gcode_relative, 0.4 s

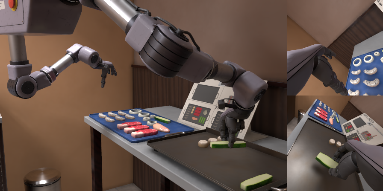R 390 -501 949, 0 -1 -100, 69 73 0, 24, tips 15 26 125, 22 64 126, 5 66 125, -12 42 57, -28 40 52. L 513 236 1088, 39 28 -88, -86 -23 -45, 96, tips 15 12 123, 26 -105 124, 5 -106 125, -16 -106 122, -40 -102 103. Base. Camera -464 -887 1261, 73 66 -17, 67 -75 0

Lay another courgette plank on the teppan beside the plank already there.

T1 G91 G1 X-47.0 Y-54.2 Z-7.1 A0.0 B-0.4 C15.1 S9.3
T1 M100 (thumb) -1.0 -0.1 -0.7
